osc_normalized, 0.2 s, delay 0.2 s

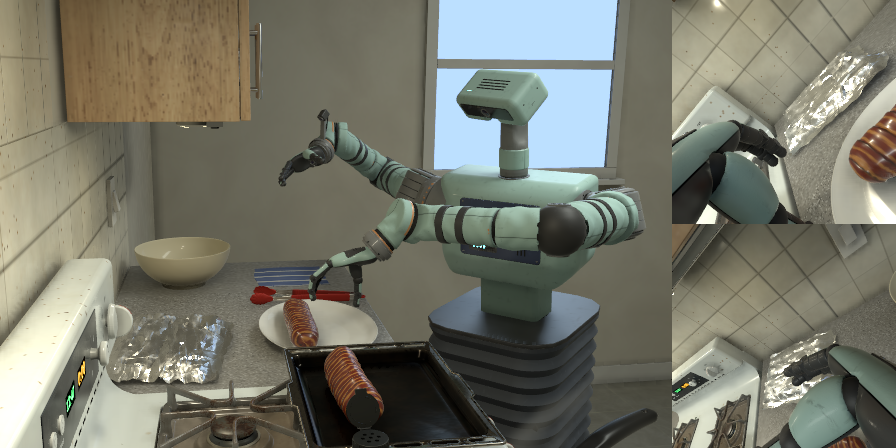R 280 -406 337, 73 66 -16, 55 -71 -44, 81, tips 13 -10 103, 18 89 104, 3 90 105. L 481 -165 131, 17 -16 -97, -71 67 -23, 74, tips 13 4 104, 17 -82 105, 3 -83 105. Camera 1599 646 562, -79 -57 -20, -59 81 1

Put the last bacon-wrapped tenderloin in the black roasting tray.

[0.000, 0.000, 0.000, 0.000, 0.000, 0.000, -1.00, 0.000, 0.000, 0.000, 0.000, 0.000, 0.000, 0.000, 0.000, 0.000, -0.195, -0.196, -0.033, 0.000, 0.000, 0.000, -0.84, 0.000, 0.000, 0.000, 0.000, 0.000, 0.000, 0.000, 0.000, 0.000]
